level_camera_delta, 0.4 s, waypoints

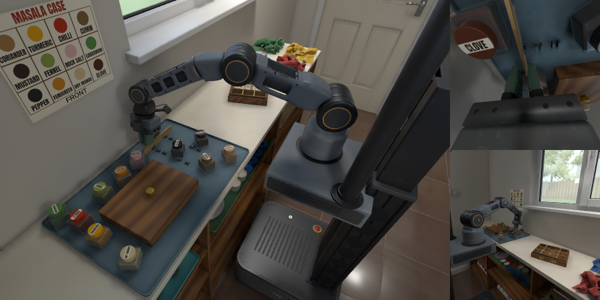R -279 641 721, -8 98 -16, 88 0 -48, 14. Base. Camera 703, 1 69 72, 100 -2 0

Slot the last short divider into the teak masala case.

R500529500500500500500 B500500500
